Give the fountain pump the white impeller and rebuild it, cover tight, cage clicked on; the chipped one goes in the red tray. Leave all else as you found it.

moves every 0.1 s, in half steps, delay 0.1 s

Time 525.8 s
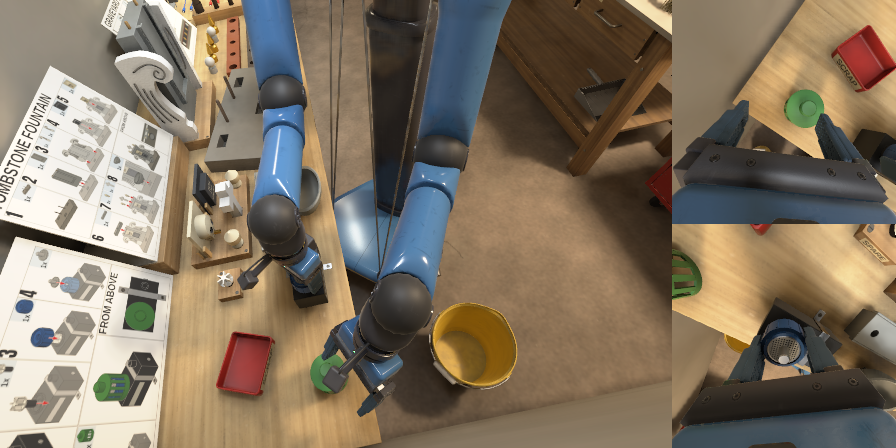C558 R463661318500600500422499563055e458610397 L484656268461588473443500582094e533620358

R500464503499500498500 L500498503
R494446512492500499500 L494494512
R486438528483500500500 L489488526500500500460
R475446553477504499500 L483482545500502500460
R463462577477508499500 L476478562500502500460
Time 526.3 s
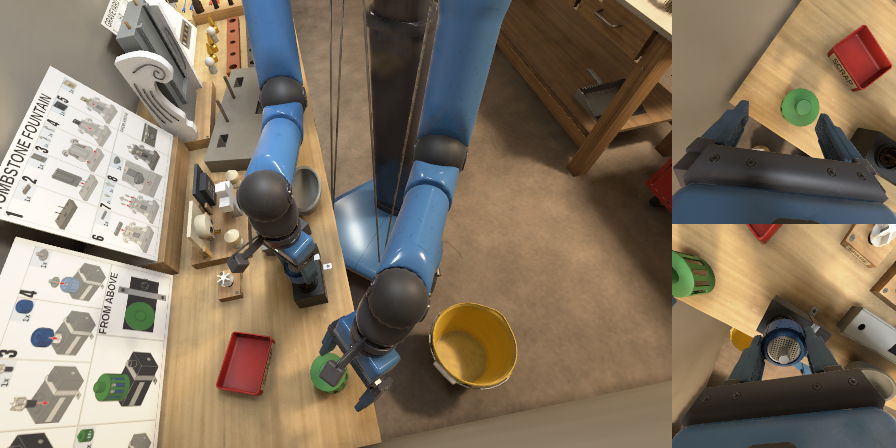C558 R460648324500599488423508563055e456616406 L482654273461588473443500582094e533622362

R456478589478512501500 L469478575498506501500
R456488592481514501500 L466480585500510503464
R455490590481514501500 L465486588501514502500
R456490589481514501500 L465494588501520502500
R458492585483514500500 L464502589500524503500
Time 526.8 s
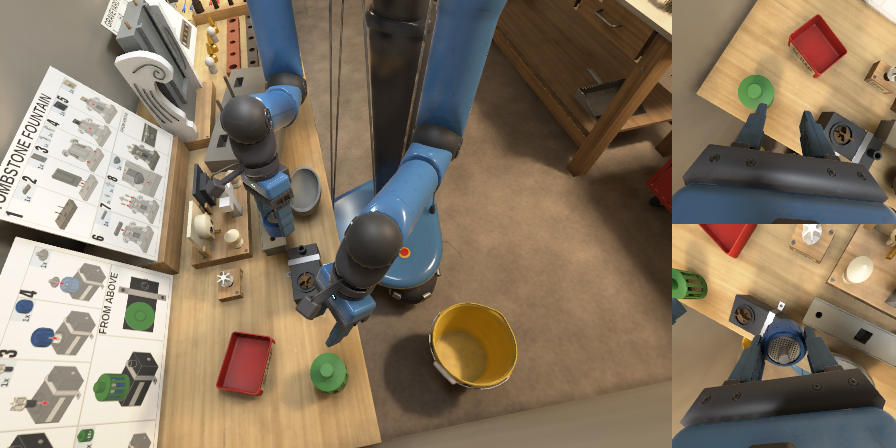C558 R449643346498596471430519569055e453628435 L473650294458587476450500587047e534626375

R461492576484512502500 L462508587498526504500
R471492559488508501500 L467512577499528506500
R481496539493506500500 L475514563501526504500
R491498519 L482512543500520503500
L489510528500514503500
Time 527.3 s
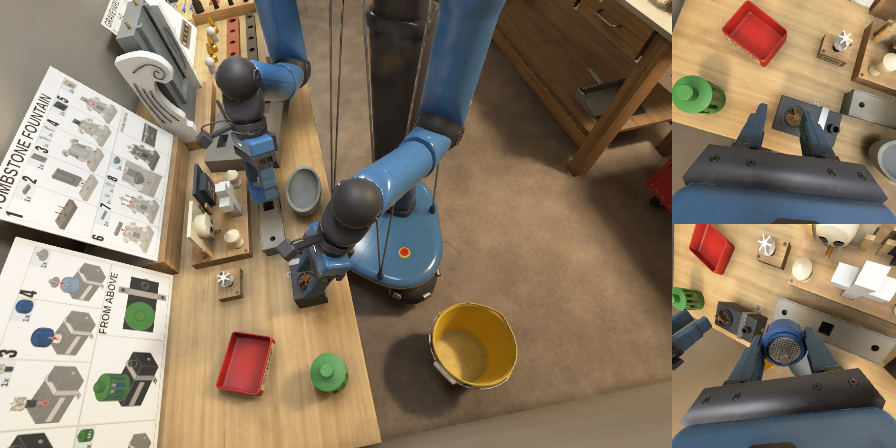C558 R441641362495591460436528572055e454629453 L464653316450585486474500597047e538628385

L495504514
hold
R500500500
hold
L500500500
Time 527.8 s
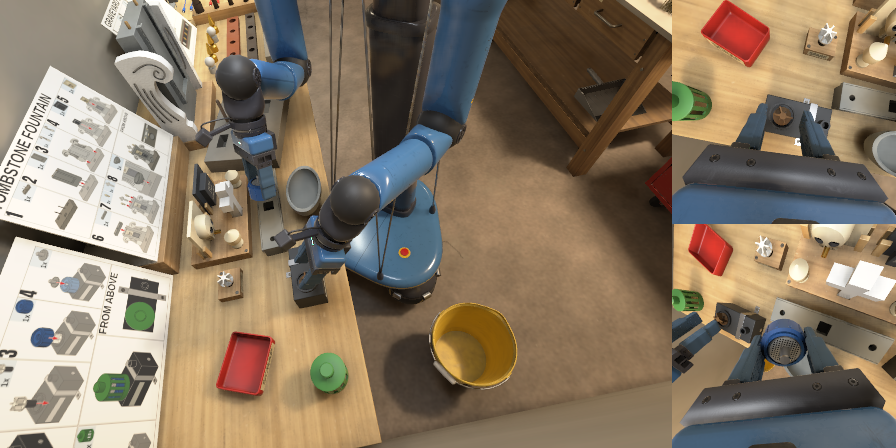C558 R441642362494592460436527572055e454629453 L463653317449585488477500597047e538629386

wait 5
R500500500
hold
hold
R501500502
hold
R500500500498500501500 L498504501500502500500
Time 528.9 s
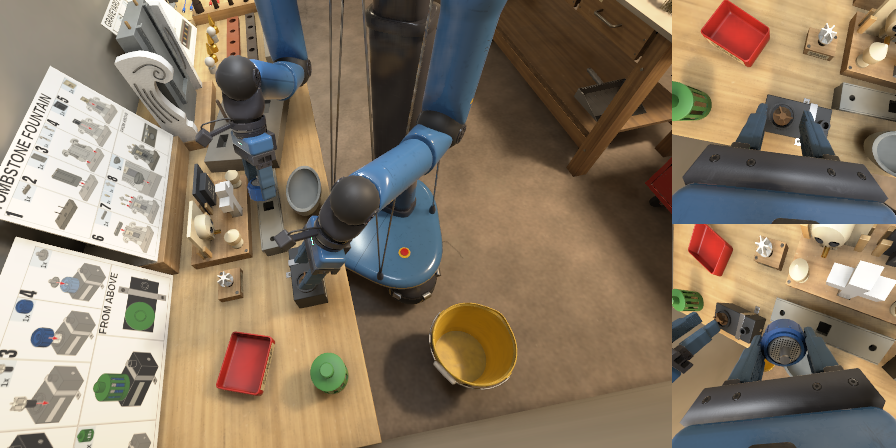C558 R441642362494592460436527572055e454629453 L463653317449585488477500597047e538629386

L496510501500506500500
L493518500500508500500
L493524498500508500500
L494526499500506500500
L497522500500504500500
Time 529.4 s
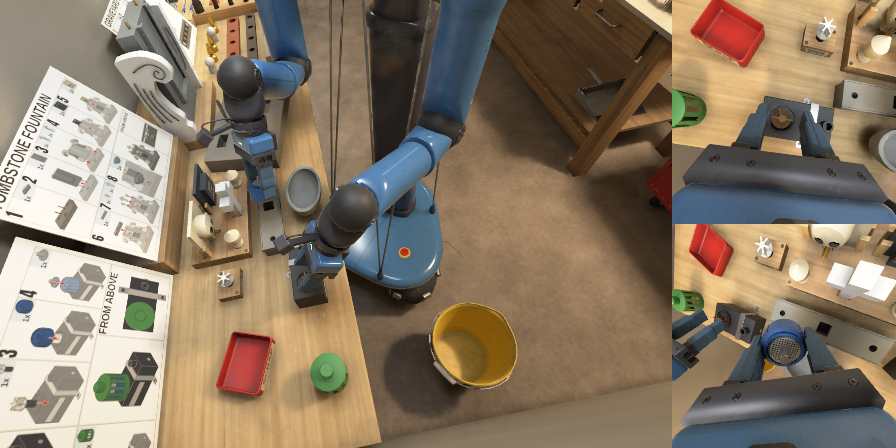C558 R441642362494591460436527572055e454629454 L462658317448585491482500598047e538628385

L500516500
hold
L501500502
L501498502500500500460
L500500500500500500460
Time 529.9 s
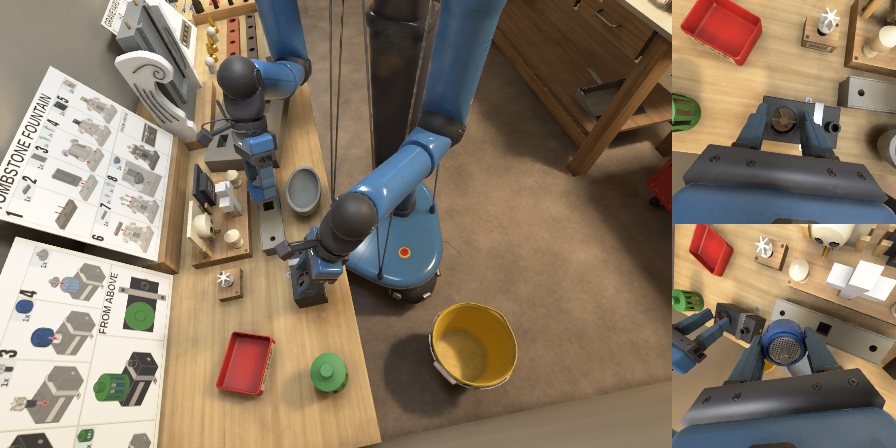C558 R441642362494591460436527572055e454629454 L462661317448585492484500599047e538628385

L500500500500500500460
hold
L500498500500500500468
hold
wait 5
L500484500
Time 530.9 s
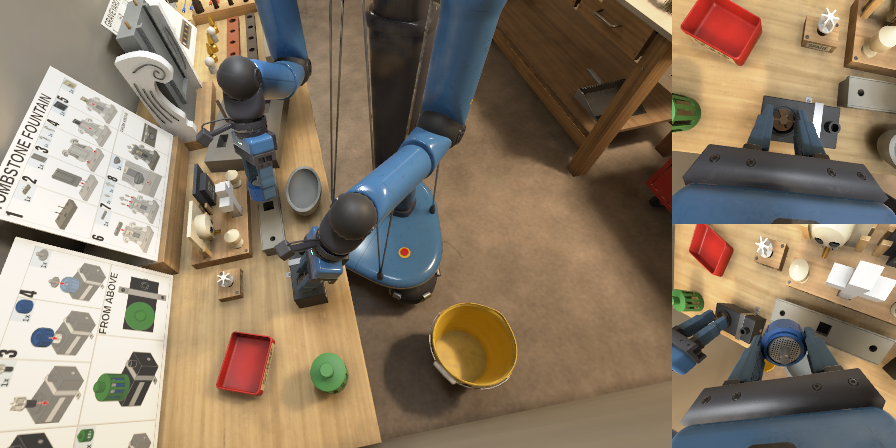C558 R441642362494591460436527572055e454629454 L462661317448585492484500599031e538628385

L500464500
L500448500
L496440498
L483440480500498500500
L465448459500496500500
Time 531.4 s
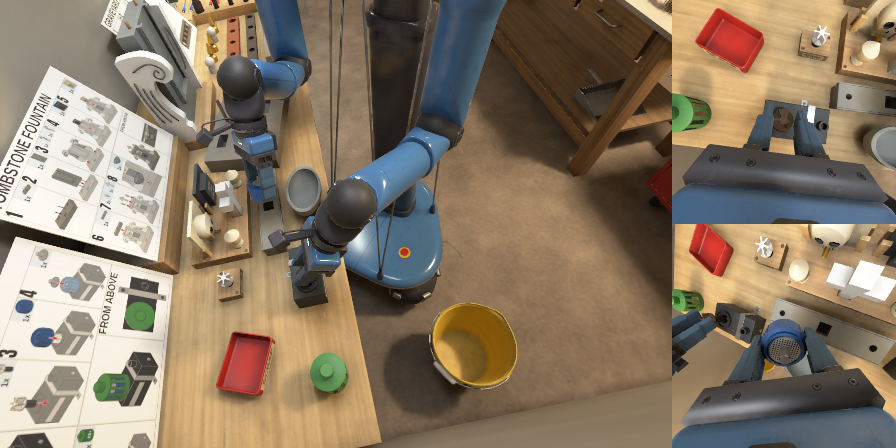C558 R441642362494591460436527572055e454629454 L461649317448585491483500599031e534627380

L448470439500496500500
L437494425500494500500
L432504418500492500500
L430504418498492501500
L431506419498494501500
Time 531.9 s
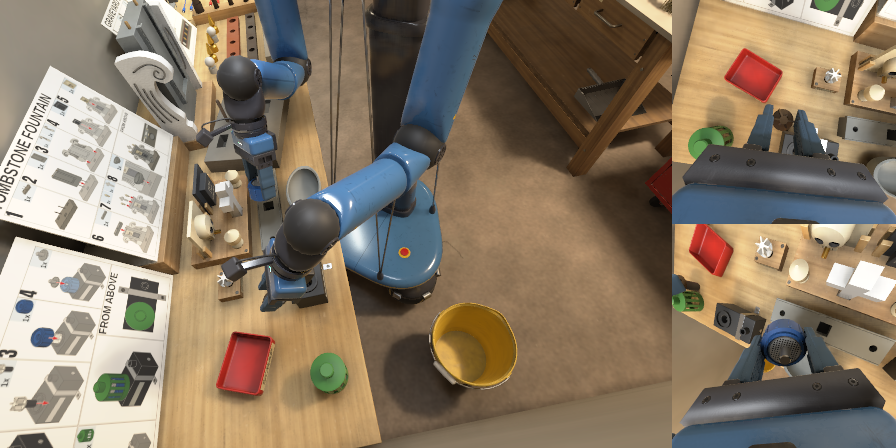C558 R441642362494591460436527572055e454629454 L445644297449585489478499598031e520619362

L435510421498494501500
L446530433498494501500
L459552451
L479554475497496500500
L494542492
